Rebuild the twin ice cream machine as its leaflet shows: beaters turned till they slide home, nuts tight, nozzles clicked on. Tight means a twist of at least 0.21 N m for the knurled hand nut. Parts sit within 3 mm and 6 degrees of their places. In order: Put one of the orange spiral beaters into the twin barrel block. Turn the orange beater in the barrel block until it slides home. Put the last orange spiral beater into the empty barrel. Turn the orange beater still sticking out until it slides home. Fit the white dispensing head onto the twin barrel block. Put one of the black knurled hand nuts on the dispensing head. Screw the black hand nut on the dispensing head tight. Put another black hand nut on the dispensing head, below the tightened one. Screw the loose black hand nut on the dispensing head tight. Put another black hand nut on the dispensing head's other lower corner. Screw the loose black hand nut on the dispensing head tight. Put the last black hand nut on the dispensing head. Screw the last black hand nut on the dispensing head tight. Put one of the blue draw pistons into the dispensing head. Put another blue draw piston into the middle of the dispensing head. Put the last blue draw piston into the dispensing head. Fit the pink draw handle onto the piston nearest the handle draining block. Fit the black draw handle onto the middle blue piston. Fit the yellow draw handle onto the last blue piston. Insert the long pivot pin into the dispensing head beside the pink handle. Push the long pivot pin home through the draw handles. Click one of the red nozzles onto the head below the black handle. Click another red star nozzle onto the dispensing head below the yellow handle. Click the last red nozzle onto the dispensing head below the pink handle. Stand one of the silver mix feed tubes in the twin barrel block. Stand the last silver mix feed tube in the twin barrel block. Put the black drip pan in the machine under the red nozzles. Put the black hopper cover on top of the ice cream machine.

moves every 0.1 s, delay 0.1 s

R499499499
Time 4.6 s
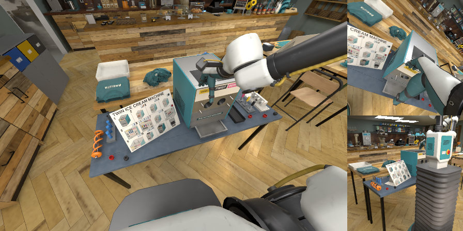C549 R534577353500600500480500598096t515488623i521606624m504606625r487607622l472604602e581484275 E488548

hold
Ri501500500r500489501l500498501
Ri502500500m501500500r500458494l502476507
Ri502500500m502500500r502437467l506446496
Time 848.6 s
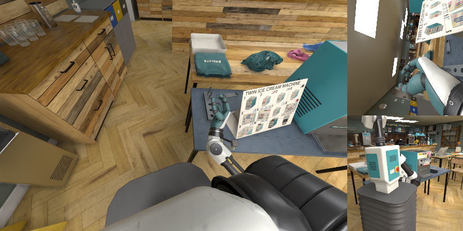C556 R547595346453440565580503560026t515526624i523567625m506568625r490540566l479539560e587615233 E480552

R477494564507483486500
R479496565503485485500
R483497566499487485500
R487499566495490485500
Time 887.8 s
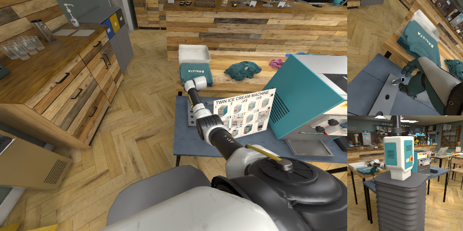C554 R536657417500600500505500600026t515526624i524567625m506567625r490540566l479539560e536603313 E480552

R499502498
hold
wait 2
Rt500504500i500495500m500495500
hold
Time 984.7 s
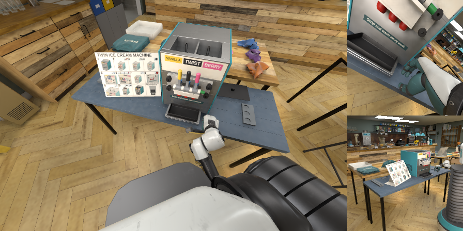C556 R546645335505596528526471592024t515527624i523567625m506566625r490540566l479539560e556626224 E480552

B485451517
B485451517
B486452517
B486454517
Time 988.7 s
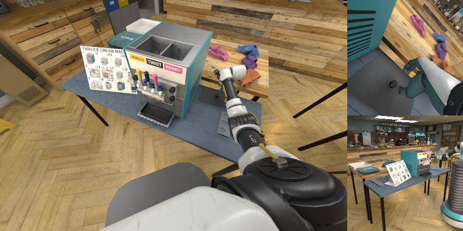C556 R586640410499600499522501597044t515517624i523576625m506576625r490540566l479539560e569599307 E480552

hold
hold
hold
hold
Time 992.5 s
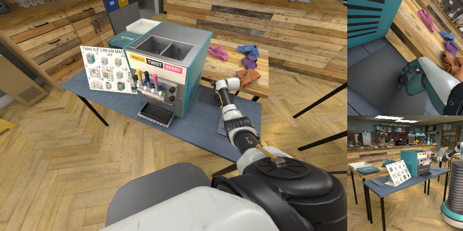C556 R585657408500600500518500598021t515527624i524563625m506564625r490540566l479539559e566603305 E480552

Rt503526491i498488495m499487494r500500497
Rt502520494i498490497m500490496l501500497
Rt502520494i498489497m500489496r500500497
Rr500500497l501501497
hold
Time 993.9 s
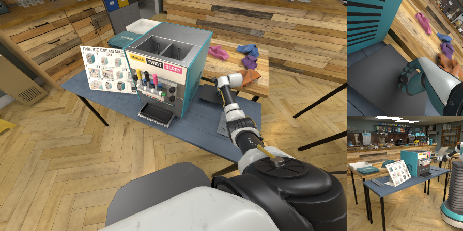C556 R585646408500600500518500598020t515528624i523563625m506563625r490542557l478541551e570601304 E480552

R500442496t503529489i498485495r499501499
R500439496m500485494
R501439496i498485494r500501500
R501439496
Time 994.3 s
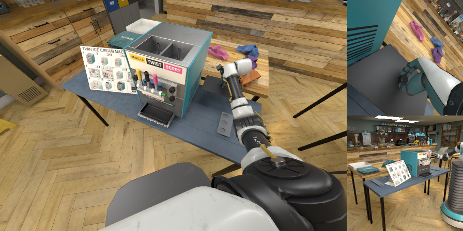C556 R586624407500600500518500598019t515528624i524562625m506563625r490542556l478542551e575596306 E480552

R500440496500500500500
R500440496
R500439496
R501440496
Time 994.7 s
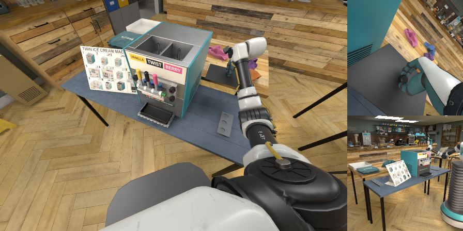C556 R586601406500600500518500598019t515528624i524562625m506563625r490543556l478542551e576588311 E480552

R500439496
R500440496
R500440496
R500440495
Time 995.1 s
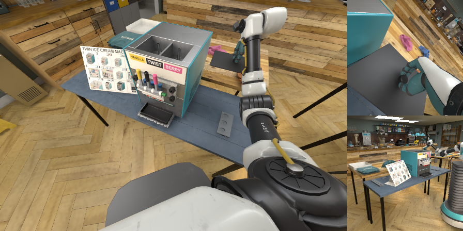C556 R587578405500600500518500598019t515528624i525562625m506563625r490543556l478542551e572576319 E480552

R498440495
R491442495
R479446495
R465457495500501500500
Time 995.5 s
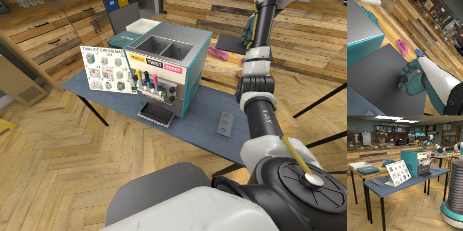C556 R585555403500600500518500598019t515528624i525562625m506563625r490543556l478542551e563561327 E480552

R453472495
R446485495500501499500
R442494495500502499500
R442497495500502500500
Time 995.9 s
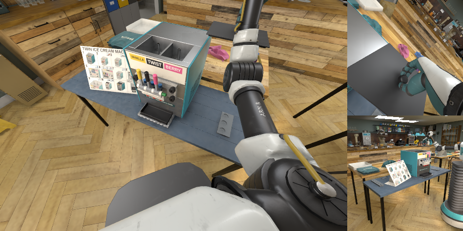C556 R566546402501600500519500598019t515528624i525562625m506563625r490543556l478542551e548559330 E480552

R442499495
R442498495500501500500
R441499495500501500500
R442499496500501500500
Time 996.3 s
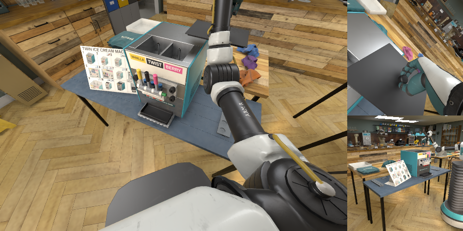C556 R543546401501600500522500598019t515528624i525562625m506563625r490543556l478542551e531561329 E480552

R443499496500501500500
R443498495500502500500
R442498495
R442498495500501500500
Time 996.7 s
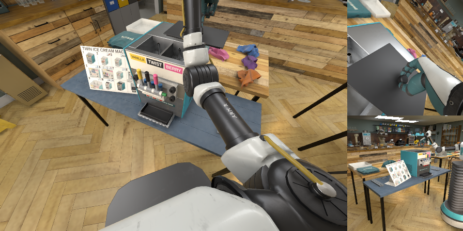C556 R521546399501600500524500597019t515528624i525562625m506563625r490543556l478542551e515559326 E480552

R443499495500501500500
R448501496
R456504497
R467508499500501501500
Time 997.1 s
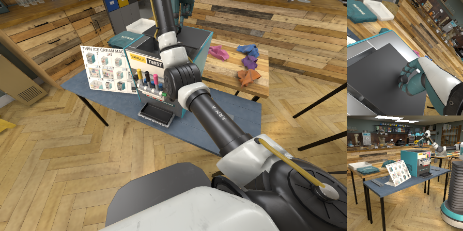C556 R500547398501600500525500597019t515528624i525562625m506563625r490543556l478542551e503557321 E480552

R477512500
R484513501
R489511501
R493505500
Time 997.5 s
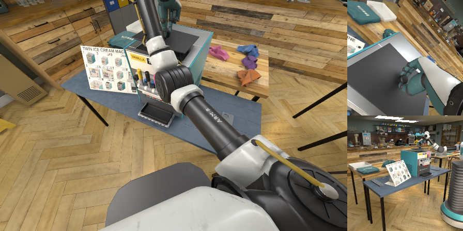C556 R491553399500600500526500597019t515528624i525562625m506563625r490543556l478542551e499558319 E480552

hold
R499499498
hold
hold
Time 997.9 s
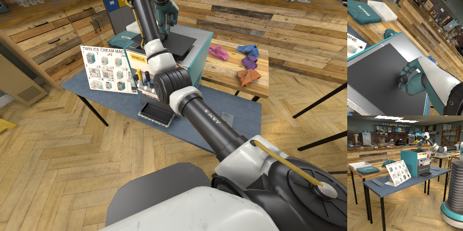C556 R490554399500600500526500597019t515528624i525562625m506563625r490543556l478542551e499559319 E480552

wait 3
R499498498
R499499498500500499500
R500501499
R500502499501499498500
R500503499
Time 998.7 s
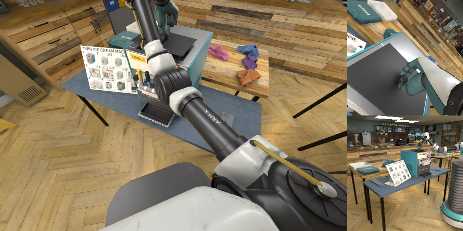C556 R490555399501600500526500597019t515528624i525562625m506563625r490543556l478542551e499560319 E480552

R500503499
R500503499501500499500
R501504499
R500504499500500499500
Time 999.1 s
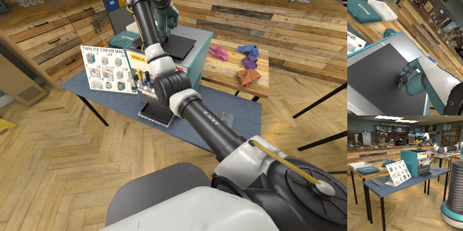C556 R490557400503600501525498597019t515528624i525562625m506563625r490543556l478542551e499562318 E480552

R500504499500500499500
R499504499
R499504498
R499503498
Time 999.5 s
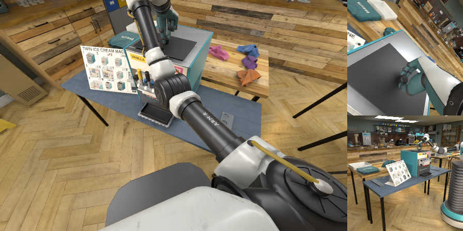C556 R490560400503600501525498597019t515528624i525562625m506563625r490543556l478542551e499564318 E480552

R499504498
R499503498
R500502498
R499498499
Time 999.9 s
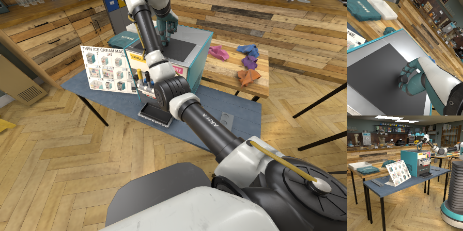C556 R490562400503600501525498597019t515529624i525562625m506563625r490543556l478542551e499565318 E480552

hold
hold
R500498498
hold
hold
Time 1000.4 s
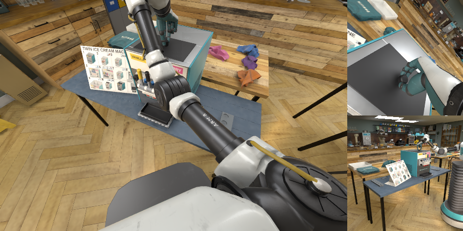C556 R490561400503600501525498597019t515528624i525562625m506563625r490543556l478542551e499565318 E480552

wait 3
Rt502515496i498493498m500492497
R499499498t499500500i500499500m500499500
Rt500498500i500502500m500502500
R499499498t500496500i500504500m500504500
R499498498t500491500i500511500m500511500r500499502l500499501
R499497499t500486500i499517500m500516499r500500504l501498505
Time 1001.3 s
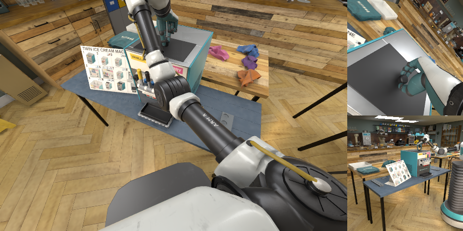C556 R490562400503600501525498597026t515525624i525566625m506567626r490543556l478542551e499565318 E480552

Rt500490500i499512500m500511499r500499503l500499504
Rt500496500i499505500r500498506l501498504
R500494498l500499504
R500488498r500501503l501499504
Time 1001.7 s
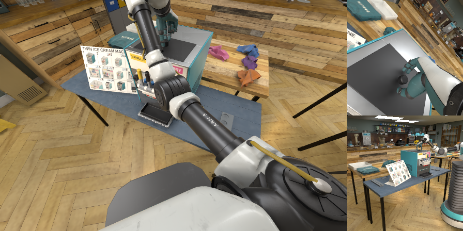C556 R490561400503600501525498597051t515514624i524580625m506580625r490541562l478539556e499565318 E480552

R500479498r500500502
R503474498r500500502
R514473497502500499500l500500501
R528476497503500498500
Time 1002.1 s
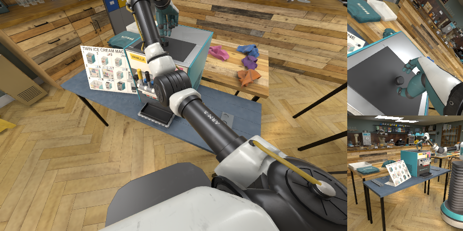C556 R491553400504600501525498597050t515514624i524579626m506580625r490541565l479539559e500559319 E480552

R541481496504500498500
R549486496505500498500
R552490495505500498500
R552491493505500497500
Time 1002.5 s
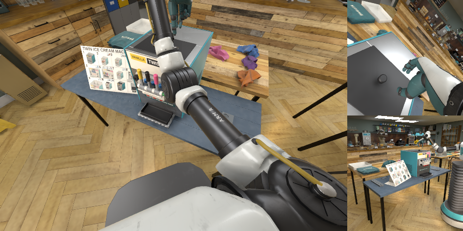C556 R508547399506600507525491597050t515514624i524579626m506580625r490541565l478539560e508562323 E480552

R551493490505500497500
R552496488505500497500
R551500486505500498500
R551503484505500498500
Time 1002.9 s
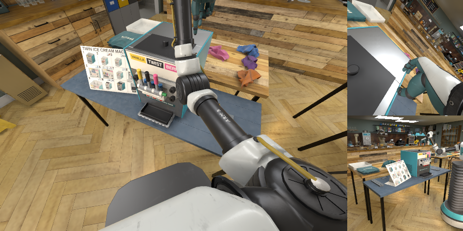C556 R529546396510599514524484596050t515514624i524579626m506580625r490541566l478539560e521570326 E480552

R551505482505500497500
R550506482504500497500
R550506482504500498500
R550505483505500498500
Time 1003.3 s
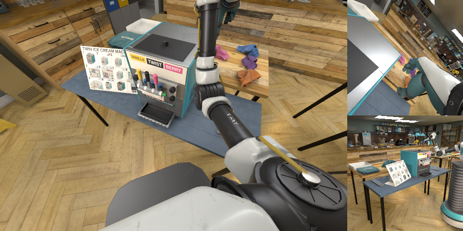C556 R550548390513597521523477594050t515514624i524579626m506580625r490541566l478539560e541579325 E480552

R550505483505500498500
R549505483505500498500
R541504485504500498500
R529502488
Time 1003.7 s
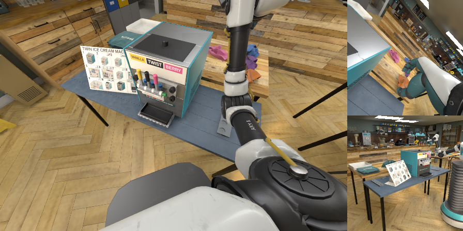C556 R570551384516595528522469593050t515514624i524579626m506580625r490541566l478539560e572584316 E480552

R513500493501500500500
R503498497
hold
hold
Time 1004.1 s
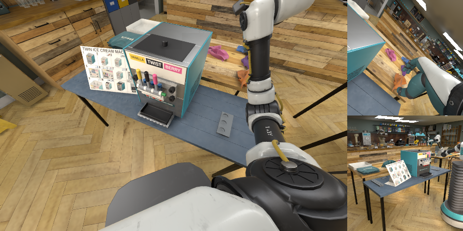C556 R575552382516594529522468592050t515514624i524579626m506580625r490541566l478539560e580583312 E480552

hold
hold
hold
hold
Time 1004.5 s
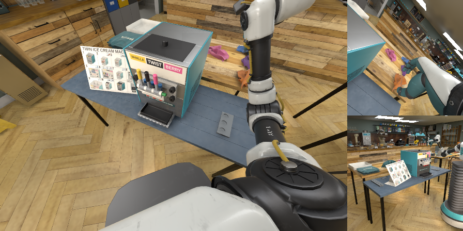C556 R575552382516594529522468592050t515514624i524579626m506580625r490541566l478539560e581583311 E480552

hold
hold
hold
hold
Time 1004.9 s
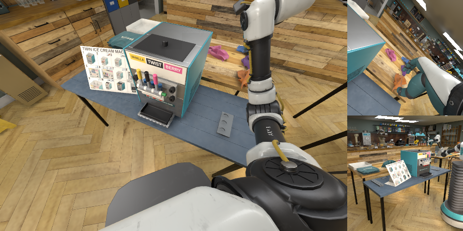C556 R575552382516594529522468592050t515514624i524579626m506580625r490541566l478539560e581583312 E480552

hold
hold
hold
hold
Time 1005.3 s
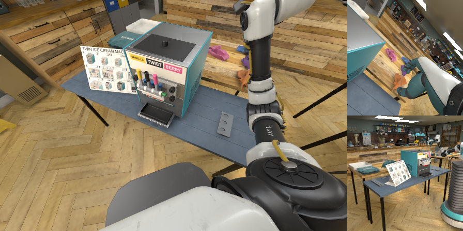C556 R575552382516594529522468592050t515514624i524579626m506580625r490541566l478539560e581583312 E480552

done
